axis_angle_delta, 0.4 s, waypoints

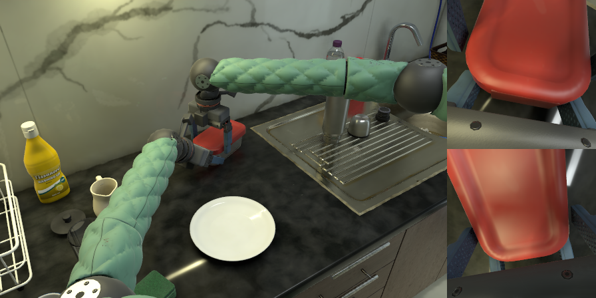R 997 137 63, 0 0 -100, -92 -40 0, 110. L 992 148 20, 31 -73 -61, -92 -39 0, 76. Camera 205 543 670, 71 -40 -58, -51 -86 -3

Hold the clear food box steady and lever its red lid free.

right position: 0.0 0.0 0.0; rotation: 0.13 0.98 0.12 0.1; gripper: 8.7
left position: 0.0 0.1 0.0; gripper: 6.6
